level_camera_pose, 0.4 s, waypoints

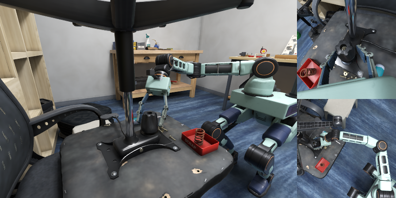R 6 259 493, -24 74 -63, -94 -1 35, 77. Base. Camera 886, 0 33 94, 100 0 0
R502565373476574437406499535077 B500500500

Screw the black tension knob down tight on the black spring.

R501565373502569428400499496077
